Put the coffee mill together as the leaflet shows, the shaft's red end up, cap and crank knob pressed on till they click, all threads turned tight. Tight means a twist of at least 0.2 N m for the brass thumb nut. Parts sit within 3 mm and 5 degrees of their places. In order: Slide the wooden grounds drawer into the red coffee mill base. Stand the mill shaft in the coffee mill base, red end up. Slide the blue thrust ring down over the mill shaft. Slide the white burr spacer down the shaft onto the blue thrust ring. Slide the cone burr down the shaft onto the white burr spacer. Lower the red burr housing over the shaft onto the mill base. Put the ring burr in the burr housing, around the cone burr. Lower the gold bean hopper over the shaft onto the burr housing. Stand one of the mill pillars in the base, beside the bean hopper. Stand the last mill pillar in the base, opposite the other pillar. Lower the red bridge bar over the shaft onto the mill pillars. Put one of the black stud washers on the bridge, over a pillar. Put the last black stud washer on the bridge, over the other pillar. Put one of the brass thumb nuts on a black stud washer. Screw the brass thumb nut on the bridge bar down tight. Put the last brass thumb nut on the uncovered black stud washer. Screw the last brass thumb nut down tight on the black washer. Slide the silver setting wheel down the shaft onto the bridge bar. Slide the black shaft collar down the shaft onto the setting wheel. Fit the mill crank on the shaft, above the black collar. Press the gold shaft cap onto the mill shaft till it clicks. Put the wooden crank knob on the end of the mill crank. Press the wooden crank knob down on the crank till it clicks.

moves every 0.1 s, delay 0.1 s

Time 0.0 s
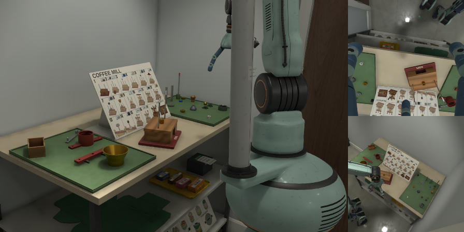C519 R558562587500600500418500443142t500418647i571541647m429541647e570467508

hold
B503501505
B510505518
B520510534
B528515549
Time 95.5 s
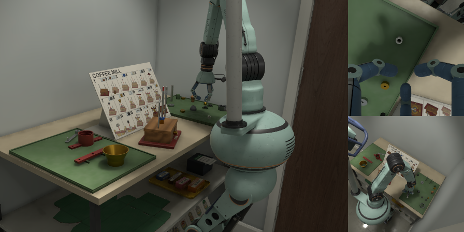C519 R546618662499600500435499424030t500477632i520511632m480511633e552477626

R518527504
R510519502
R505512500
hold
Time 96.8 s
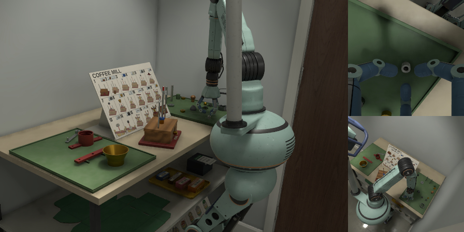C519 R551635663499600500435500424030t500477632i520511632m480511633e550489643

R500509500
hold
hold
hold
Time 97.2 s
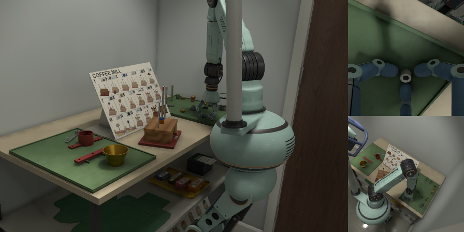C519 R551638663499600501435500424030t500477632i520511632m480511633e550491645

hold
Rt500505500i496498500m505498500
hold
Rt500505500m505498500
Rt500504500i496498500m504497500
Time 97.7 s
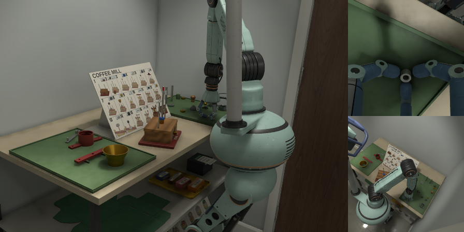C519 R551638663499600501435500424022t500482632i517509632m484510633e550491645

Rt500503500i496498500m504497500
Rt500503500i496498500m504497500
Rt500504500i496498500m505497500
Rt500504500i496498500m505498500
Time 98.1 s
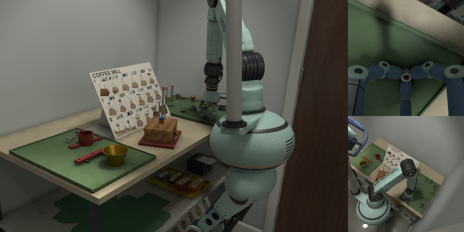C519 R551638663499600501435500424013t500486633i513508633m488507633e550491645

Rt500500499i498499499m502499498
Rt500502497i496498496m505498495
Rt500504496i493496494m507496493
Rm507496495
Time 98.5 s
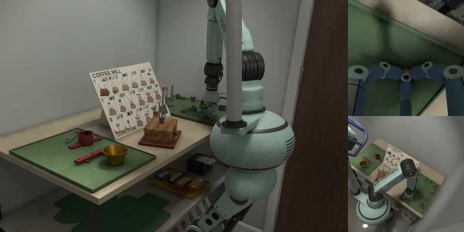C519 R551638663499600501435500424011t500486632i512507632m489506632e550491645

Ri494497496m506497496
hold
hold
R498493500
R495484500
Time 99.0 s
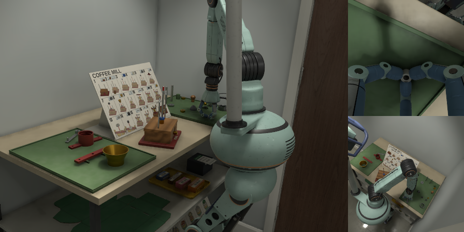C519 R551637663499600501435500424011t500486632i512507631m489506632e550490644

R485478496
R475475492
R468472488
R465470484
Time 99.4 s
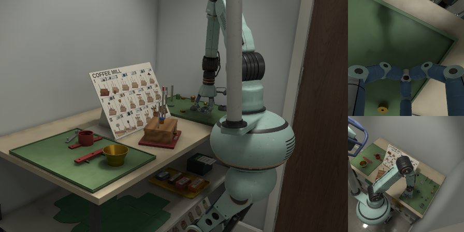C519 R543628660499600501435500424011t500486632i512507631m489506632e547482631

R464469481
R464470478499501500500
R465470476
R466470474499500500500
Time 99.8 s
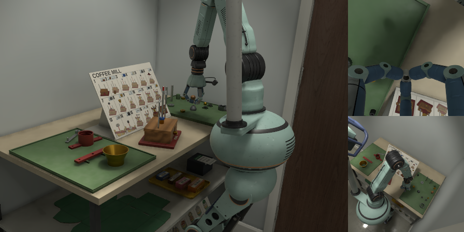C519 R528614651500600501434501425011t500486631i512507631m489506632e546474614

R468470472
R469470470
R470471469
R471471467
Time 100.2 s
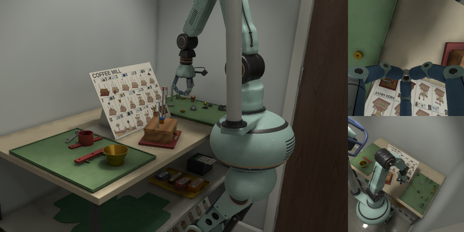C519 R514601639500600501434501424011t500486631i512507631m489506632e551469600

R473471465
R475471463
R477472462
R479474461498500500500
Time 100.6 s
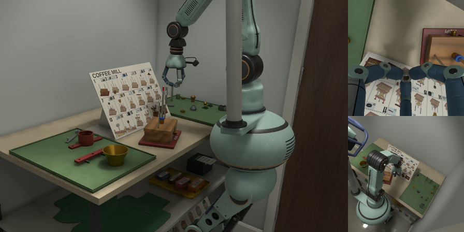C519 R502588623500600502434501425011t500486631i512507631m489506632e559466592

R481475459
R483475457
R486479456
R490485459
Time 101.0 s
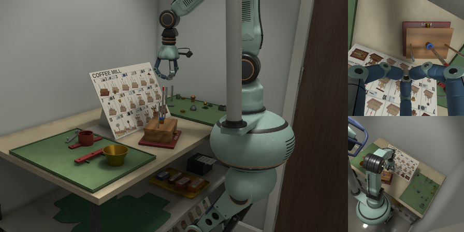C519 R495577606500600501434501425011t500486631i512507631m489506632e565465590

R493493466
R497501475
R499508485
R499511494i494496496m506498497
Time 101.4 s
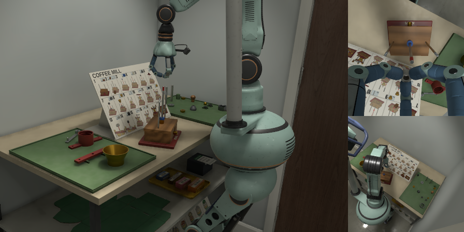C519 R493575592500600501434501425011t500486631i512507631m489506632e564465590

R500508499
R500503500
hold
Rt500503499i495497497m504498498
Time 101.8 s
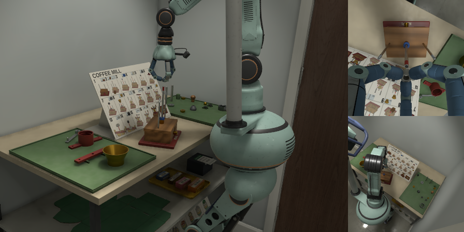C519 R492577592500600500434500425011t500486632i512507631m489506632e563465590

R500501500t500502499i496497497m503498498
R500506500
R500511500
R500513500m504499498
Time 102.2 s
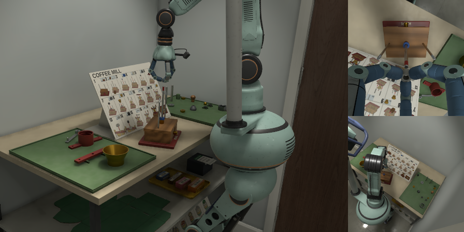C519 R493579592500600500434500425011t500486632i512506631m489506632e561465590

R500513500
R500517500
R500522500
R500525500
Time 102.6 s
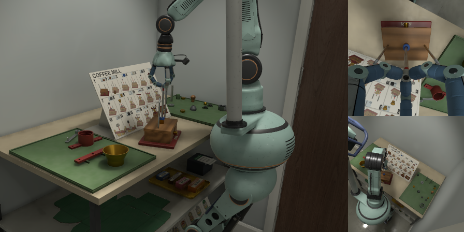C519 R492586592500600500434500425011t500486632i513506631m489506632e555466591

R500527500
R500528499
R500527500t500503498i495498497m504498497
R500522500t500504498i494497497m505497497
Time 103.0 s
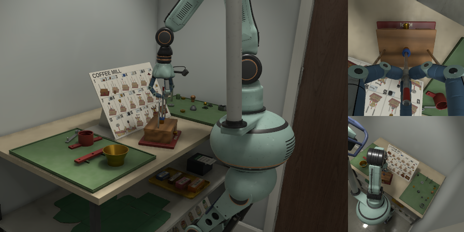C519 R492598591500600500434500424011t500486632i513506631m489506632e545469591

R501516500t500504497i493497496m506497496
R501508500t500503498i495497497m504498497
R500502500i496498497m503498498
Rt500502499
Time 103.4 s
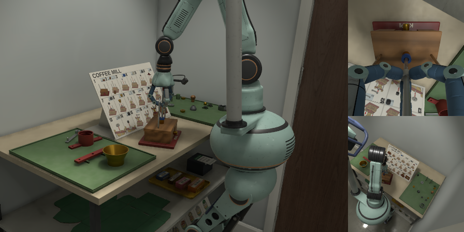C519 R492604592500600500434500425011t500486632i512507631m489506632e541470592

hold
Ri497498498m503499498
Rt500501500i499499500m501500500
Rt500499500i501500500m499501500
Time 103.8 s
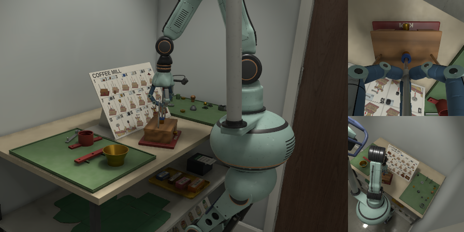C519 R492604592500600500434500425012t500486632i512507631m489506632e541470592

Rt500497500i503502500m497501500
Rt500495500i504503500m496502500
Rt500489500i509506500m490506500
Rt500492500i507504501m492505500
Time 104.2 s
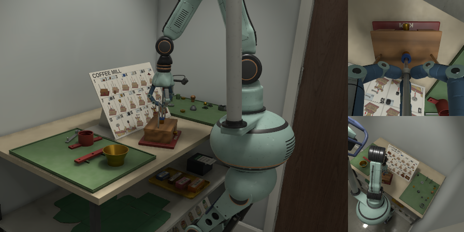C519 R492604592500600500434500425020t500482632i516509632m485507632e541470592

hold
Rm498502500
hold
R500499500
R500492500
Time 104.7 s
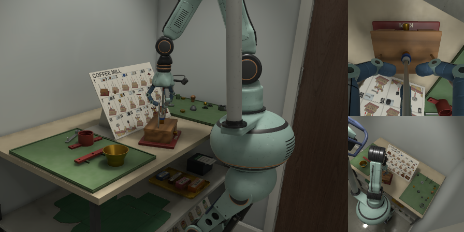C519 R492604592500600500434500425034t500475632i522512632m479512632e541470592

R500482500
R500471500
R500463500
R500463500
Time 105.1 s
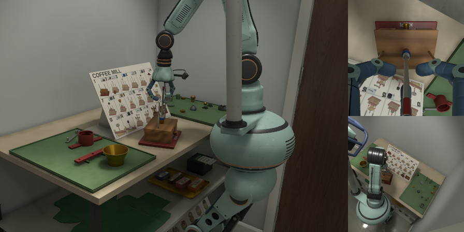C519 R492594592500600500434500425034t500475632i522512632m478512632e552467591

R500468500
R499476500
R499484500
R500492500
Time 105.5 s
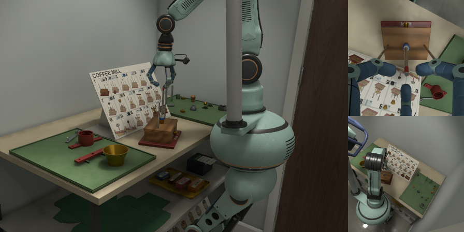C519 R492582592500600500434500425034t500475632i522512632m478512632e561466590

hold
hold
hold
R502498505t500494500i506503500m494503500
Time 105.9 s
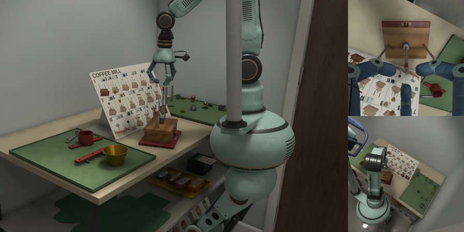C519 R492580591500600500434500425034t500475632i522512632m478512632e561465590

R505496512
R509499523
R513504533
R516510541
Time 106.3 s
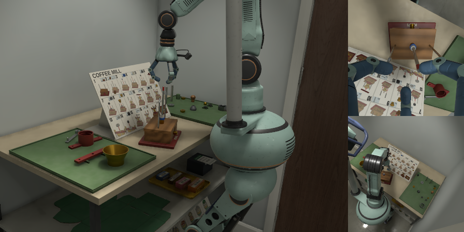C519 R496580601500600499434499424047t500469632i527515633m473515632e564465590

R517514544500499499500
R517516546
R518517545501499500500
R519517545502498500500
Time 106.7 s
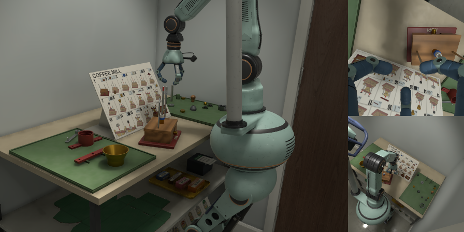C519 R504587621500600498436499424047t500469632i528515633m473515632e560466592

R518517545
R518518546501499500500
R518519546501499500500
R517519545501499500500
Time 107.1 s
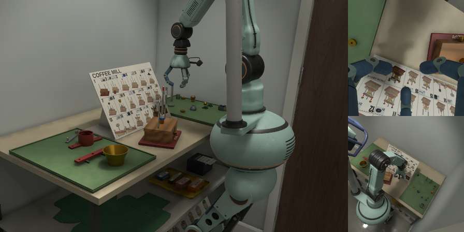C519 R512595641500600498437499422047t500469632i528515633m473515632e553468600

R517519544
R518519544502499499500
R518519544502498499500
R517520544501498500500
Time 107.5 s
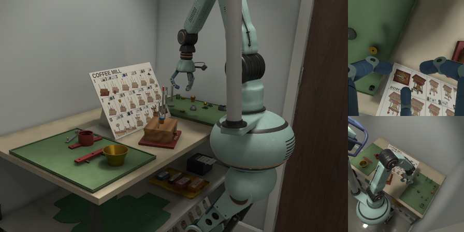C519 R519603660500600499439499421047t500469632i528515633m473515632e547473614

R517521544
R517522545501499500500
R517523544
R516524542502499500500
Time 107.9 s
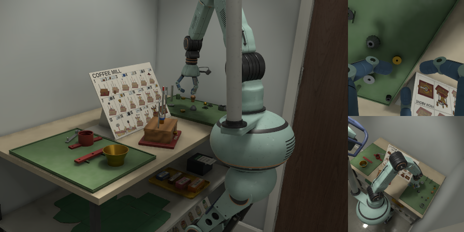C519 R527612679500600499440499420047t500469632i528515633m473515632e545481630

R515525540
R513525534501499500500
R510524525
R506520515
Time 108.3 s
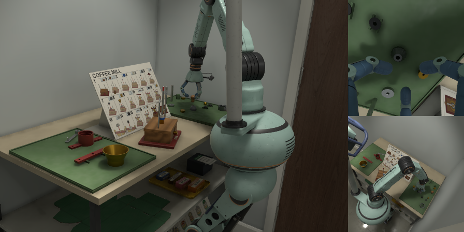C519 R533622694499600499441499419047t500469632i528515633m473515632e546491644

R503515507
R501508502
hold
hold
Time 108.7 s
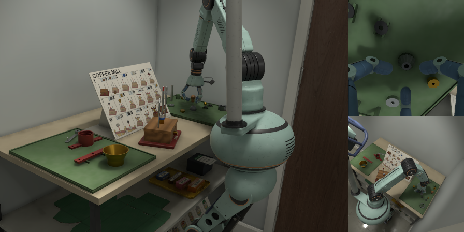C519 R533626696499600500441500419047t500469632i528515633m473515632e545494647

R499507500
R499514500
R499519500
R500521499
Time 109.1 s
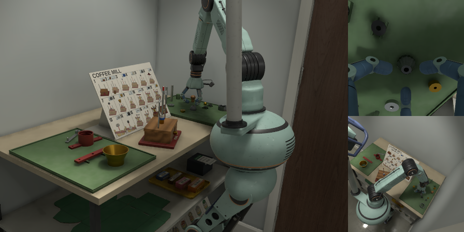C519 R533632696500600500441500419047t500469632i528515633m473515632e544498649

R500518500
R500512500
R500506500
hold
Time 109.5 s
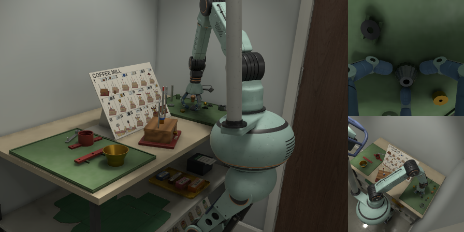C519 R533638696500600500441500419047t500469632i528515633m473515632e543501652

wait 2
Rt500504500i495498500m504498500
hold
Rm504498500
Rt500505500i496498500m504498500
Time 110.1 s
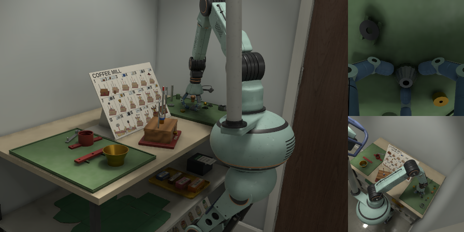C519 R533638696499600500441500419040t500472632i524514633m476514632e543501652

Ri496498500m504498500
Rt500504500i496497500m504498500
Rt500498500i496497500m504498500
Ri500500499m502499500
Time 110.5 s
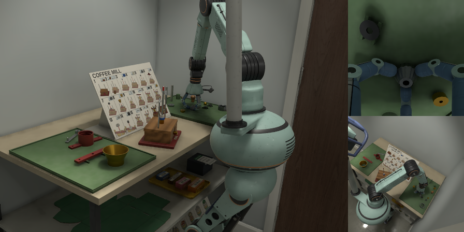C519 R533637696499600500441500419032t500475632i520511633m480511633e543501652

Rt500501499i497498498m503499498
Rt500505498i494497496m506497496
Rt500506497i491495495m508496495
Rt500503499i494497497m505497497
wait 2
R499493499m506497497
R498484496
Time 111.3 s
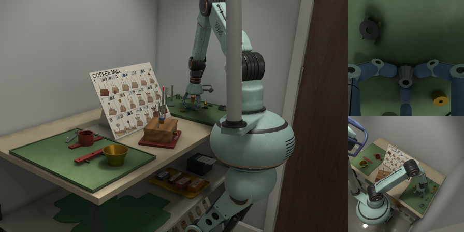C519 R533636696500600500441500419030t500476632i519511632m480511632e543500651

R495477486t500504498
R491474475
R487471467500501499500i494496497
R485470462t500505497i493496496m508497496
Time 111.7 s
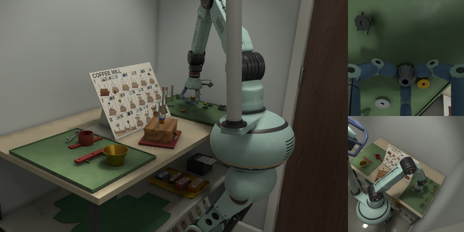C519 R529625686500600501441501420030t500476632i519511632m481511632e543490641

R484470459499501500500
R484472459
R484472458499501500500
R484473458499502500500
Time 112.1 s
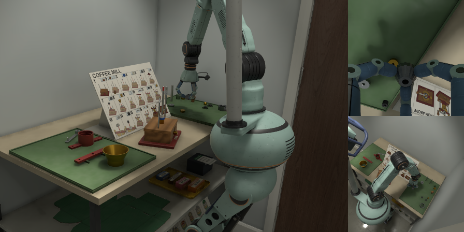C519 R522613668500600501439501420030t500476632i519511632m481511632e544479624

R483473458
R483473458498501500500
R484473458
R483474458499501501500
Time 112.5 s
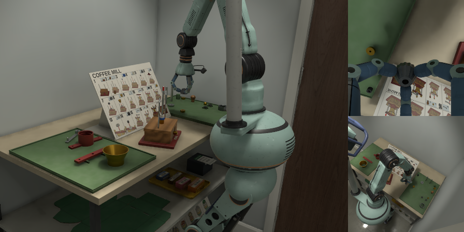C519 R515601649500600500438500421030t500476632i519511632m481511632e548471607

R483474457499501501500
R483474457498501500500
R483474457498501500500
R483475458499501500500
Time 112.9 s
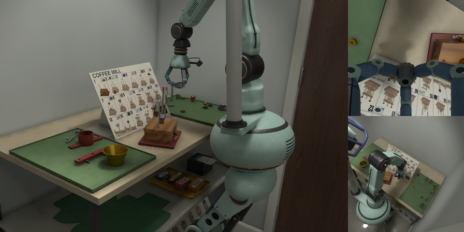C519 R508590630500600500437500423030t500476632i519511632m481511632e557466594

R482475457499502500500
R482476456
R483477456498501501500
R483478457
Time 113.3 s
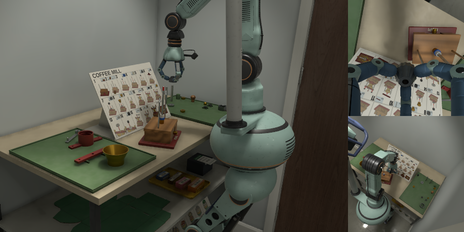C519 R501579611499600500435499424030t500476632i519511632m481511632e566465589

R483481458498501500500
R484485461
R486493469
R490501477
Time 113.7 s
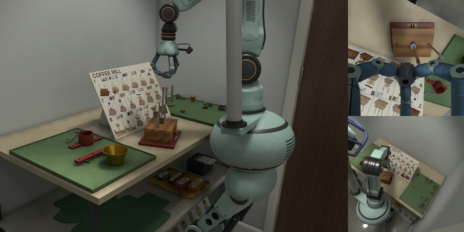C519 R494573595500600499434499425030t500476632i519511632m481511632e567465590

R494507487
R498510495
R500507499
R500502500
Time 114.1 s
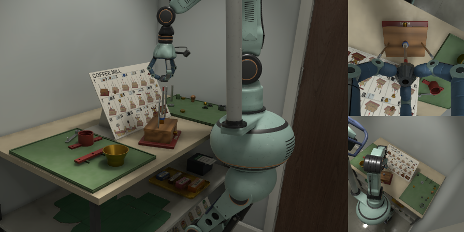C519 R493577591500600498434498425030t500476632i519511632m481511632e564465590

hold
hold
R499503499501500499500
R499507499503500498500
R499510500503500498500
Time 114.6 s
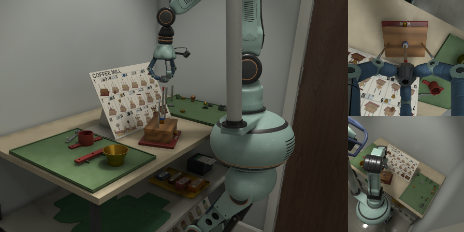C519 R492578591501600499434500425030t500476632i519511632m481511632e562465590

R500510500
R501512500500500499500
R500514500
R500519500
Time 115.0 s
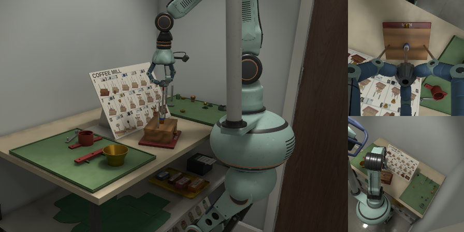C519 R492583591503600501434502425030t500476632i519511632m481511632e557466590

R500523500
R500525500
R500525500
R500525500
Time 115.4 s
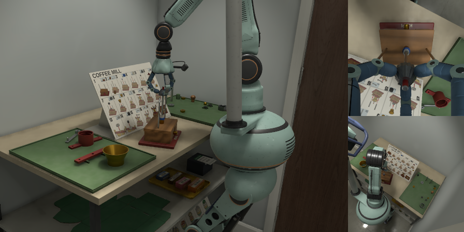C519 R492593591503600501434503425030t500476632i519511632m481511632e548468591

R501525500
R500519500
R500513500
R501507500
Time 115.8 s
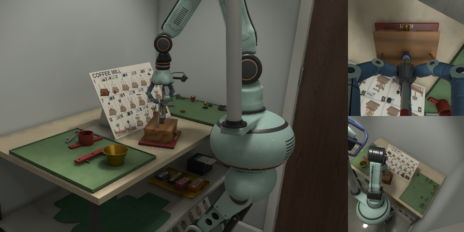C519 R492603591503600501434502425030t500476632i519511632m481511632e540471591

hold
hold
hold
R500500500t500503498i496498498m504499498
Rt500499500i499500500m501500500
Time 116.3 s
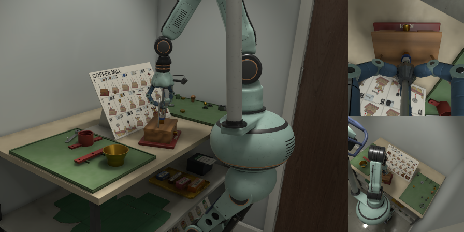C519 R492604591502600501434502425030t500476632i519511632m481511632e540471591

Rt500498500i502501500m498501500
Rt500495500i504502500m496502500
Rt500493500i508504500m492504500
hold
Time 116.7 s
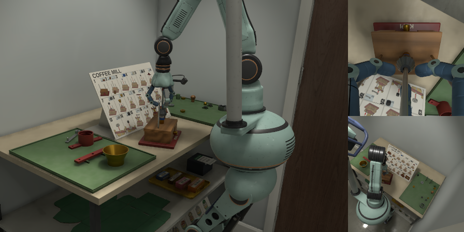C519 R492604591502600501434502425039t500471632i523513632m477513632e540471591

Rm496503500
hold
R500496500i501501500
R500488500
